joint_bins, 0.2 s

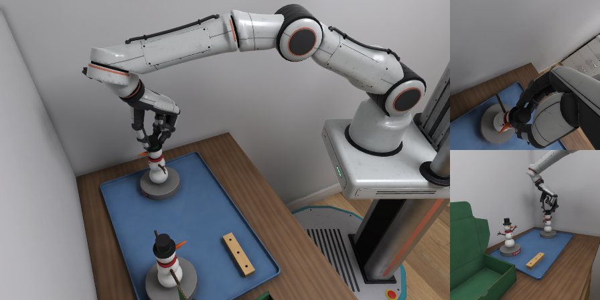R joints -9 55 47 -60 121 97, 738 29 211, 11 13 -99, -62 -77 -17, 27, tips 16 44 176, 35 91 177, 9 94 178, -14 61 79, -31 60 72. Torso joints 583. Base. Camera 544 743 814, -2 -74 -67, -100 2 1

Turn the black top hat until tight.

128 128 128 128 128 128 77 130 123 128 127 134 128 128 132 128 128 126 133 127 128 131 128 128 128 128
